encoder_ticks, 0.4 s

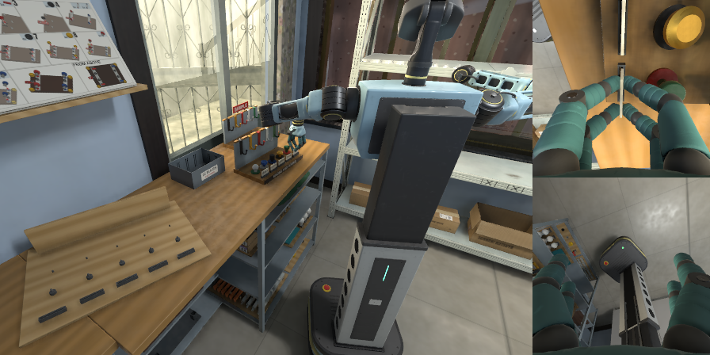R joints 122 84 -110 132 -80 96 1, 347 -301 271, 0 0 -100, -68 -73 0, 112, tips 19 -66 131, 19 66 131, -19 66 131, -19 -66 131. L joints 52 60 -64 91 -109 82 88, 483 342 73, 0 0 -100, 51 86 0, 0, tips 19 7 131, 19 -7 131, -19 -7 131, -19 7 131. Torso joints 825. Base. Camera -837 369 676, 85 9 -52, 11 -99 0
3431,3005,797,3550,1138,3144,2060,112,19,-66,131,19,66,131,-19,66,131,-19,-66,131,2635,2727,1321,3084,812,2986,3046,0,19,7,131,19,-7,131,-19,-7,131,-19,7,131,825,0,0,2048

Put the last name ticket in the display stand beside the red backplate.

3431,3005,797,3550,1138,3144,2060,112,19,-66,131,19,66,131,-19,66,131,-19,-66,131,2623,2718,1315,3069,802,2966,3043,1,19,-1,128,19,7,125,-19,5,125,-19,-4,125,825,0,0,2048
